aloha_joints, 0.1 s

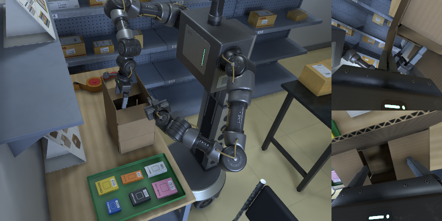R joints 109 4 -116 104 -64 3 13, 506 -50 234, 18 -1 -98, -7 -100 0, 109. L joints 36 46 -44 122 -44 19 67, 395 69 287, -8 -98 -17, 98 -5 -20, 3. Torso joints 818. Base. Camera 807 937 1123, -36 -63 -68, -89 45 6
[0.624, 0.800, -0.763, 2.132, -0.769, 0.340, 1.171, 0.03, 1.906, 0.064, -2.028, 1.823, -1.115, 0.047, 0.227, 0.99, 0.818, 0.000, 0.000, 0.000]

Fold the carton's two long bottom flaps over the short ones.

[0.667, 0.752, -0.778, 2.015, -0.831, 0.429, 1.372, 0.00, 1.903, 0.067, -2.028, 1.821, -1.109, 0.048, 0.218, 1.00, 0.818, 0.000, 0.000, 0.000]
